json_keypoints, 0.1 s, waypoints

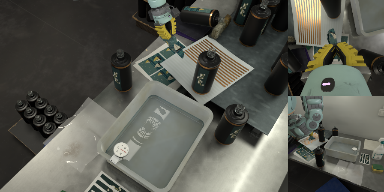R 225 320 258, 34 31 -89, 67 -74 -1, 0. Camera 1008 114 1023, -55 8 -83, 13 99 0
{"arm": {"points": [184.8, 282.5, 364.5, 218.5, 327.3, 257.9, 231.9, 312.5, 257.8]}}

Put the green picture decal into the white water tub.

{"arm": {"points": [258.2, 271.3, 379.1, 293.9, 317.0, 273.6, 307.4, 302.2, 273.7]}}
